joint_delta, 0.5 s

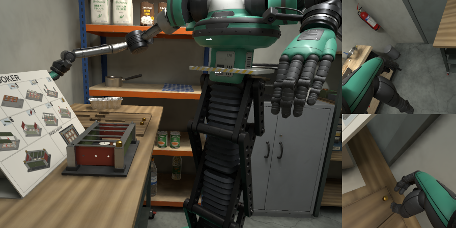R joints 5 62 -8 70 61 -42 4, 458 -601 979, 0 -1 -100, 96 -29 0, 28, tips 16 25 125, 24 68 126, 6 68 126, -10 41 66, -21 39 60. L joints -13 48 15 130 42 -79 20, 392 336 1114, 0 1 -100, -100 1 0, 96, tips 15 12 123, 21 -106 124, 4 -106 125, -13 -107 122, -28 -104 102. Torso joints 461. Base. Camera 852 446 1191, -74 -63 -24, -66 75 3

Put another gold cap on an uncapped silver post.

R636391443298505549355499t500500500i500500500m500501500r500500500l500500500 L499500501500500500500500 B500500500
